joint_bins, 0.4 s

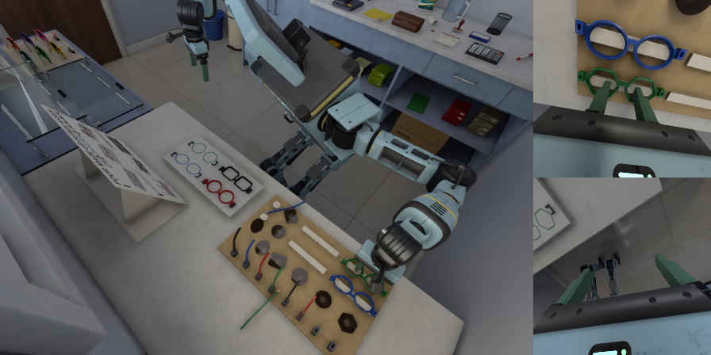R joints 21 132 40 117 134 -86 46, 401 -278 204, 0 0 -100, 0 -100 0, 110. L joints 115 113 -74 106 -84 94 11, 294 632 35, 0 0 -100, 29 -96 0, 40. Torso joints 252. Base. Camera 702 662 793, -35 -49 -80, -85 52 6

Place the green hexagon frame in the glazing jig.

128 128 128 128 128 128 128 255 127 128 125 129 127 124 128 93 128 128 128 128
